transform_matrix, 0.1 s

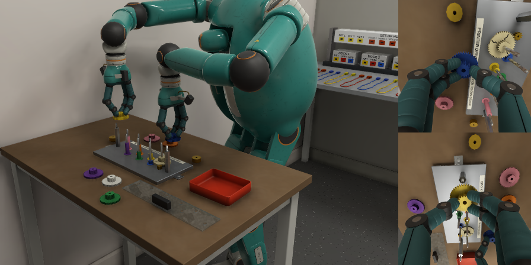R 494 44 137, -1 0 -100, -91 -41 1, 10, tips 0 -16 145, 12 12 147, -12 11 146. L 363 157 83, -1 1 -100, 91 41 0, 11, tips 0 15 145, 12 -13 146, -12 -12 147. Base. Camera 741 1223 506, -38 -86 -35, -92 40 0
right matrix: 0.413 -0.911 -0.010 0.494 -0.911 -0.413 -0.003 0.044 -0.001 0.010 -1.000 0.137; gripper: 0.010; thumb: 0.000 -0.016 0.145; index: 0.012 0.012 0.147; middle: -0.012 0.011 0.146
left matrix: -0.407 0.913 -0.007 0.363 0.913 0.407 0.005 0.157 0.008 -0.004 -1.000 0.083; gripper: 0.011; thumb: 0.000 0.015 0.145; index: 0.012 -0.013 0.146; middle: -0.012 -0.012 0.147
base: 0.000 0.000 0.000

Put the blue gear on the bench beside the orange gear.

right matrix: 0.413 -0.911 -0.009 0.494 -0.911 -0.413 -0.003 0.044 -0.001 0.010 -1.000 0.138; gripper: 0.000; thumb: 0.000 -0.009 0.142; index: 0.012 0.004 0.144; middle: -0.012 0.006 0.144
left matrix: -0.407 0.913 -0.010 0.339 0.913 0.407 0.003 0.146 0.007 -0.008 -1.000 0.055; gripper: 0.000; thumb: 0.000 0.006 0.143; index: 0.012 -0.008 0.144; middle: -0.012 -0.007 0.145
